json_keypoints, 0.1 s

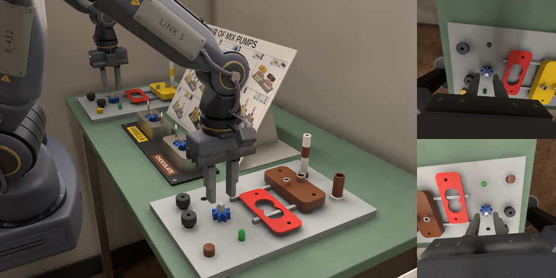R 378 -356 55, 0 0 -100, -100 0 0, 30. L 378 363 54, 0 0 -100, 100 0 0, 30. Base. Camera 83 -877 439, 42 80 -42, 88 -47 -1
{"right": {"points": [377.9, -356.0, 174.8, 402.5, -356.3, 54.7, 352.8, -356.3, 54.8]}, "left": {"points": [377.4, 362.8, 173.9, 402.5, 362.8, 53.9, 352.8, 362.8, 53.8]}, "base": [0.0, 0.0, 0.000]}

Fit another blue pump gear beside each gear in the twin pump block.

{"right": {"points": [377.9, -355.5, 170.2, 402.4, -355.9, 50.2, 352.7, -355.9, 50.3]}, "left": {"points": [378.1, 362.8, 169.4, 403.3, 362.7, 49.4, 353.6, 362.8, 49.3]}, "base": [-0.1, 0.0, 0.000]}
